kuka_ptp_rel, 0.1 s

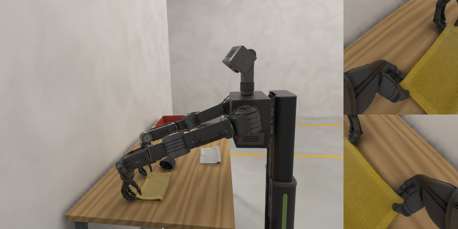R joints 66 11 -73 44 74 -70 20, 600 -61 32, -52 9 -85, 83 26 -49, 24, tips 13 21 104, 18 58 105, 3 58 105, -11 58 102, -23 60 92. L joints 79 28 -109 52 114 -55 8, 589 179 32, -54 -15 -83, -83 28 48, 30, tips 12 -18 104, 18 -61 105, 3 -61 105, -10 -61 102, -23 -63 92. Torso joints 747. Base. Camera 182 1235 676, 19 -96 -22, -98 -18 -6

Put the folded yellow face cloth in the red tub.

R: PTP_REL {A1 0.07, A2 1.22, A3 -0.06, A4 2.54, A5 -0.91, A6 0.60, A7 1.87}
R: GRIP(29.4)
R: SET_thumb({thumb_x 0.1, thumb_y -0.9, thumb_z -0.4})
R: SET_index({index_x 0.0, index_y 1.2, index_z 0.1})
R: SET_middle({middle_x 0.0, middle_y 1.4, middle_z -0.1})
R: SET_ring({ring_x 0.0, ring_y 1.3, ring_z 0.1})
R: SET_little({little_x 0.0, little_y 1.6, little_z 0.0})
L: PTP_REL {A1 0.97, A2 0.94, A3 -0.60, A4 2.11, A5 -1.03, A6 1.51, A7 1.77}
L: GRIP(35.5)
L: SET_thumb({thumb_x 0.5, thumb_y 0.9, thumb_z 0.0})
